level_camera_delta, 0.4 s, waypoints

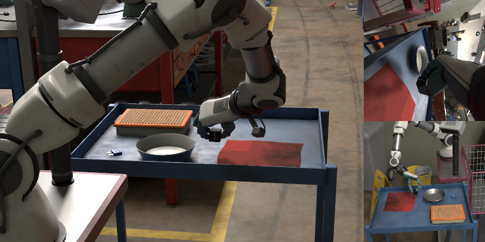R 65 508 1381, 4 73 68, -99 -8 14, 23, tips 15 29 124, 22 66 126, 4 67 125, -12 60 122. Camera 576, -1 32 95, 100 3 0

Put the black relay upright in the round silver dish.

R484484504478517519485t502520493i499486496m500492497r500500500
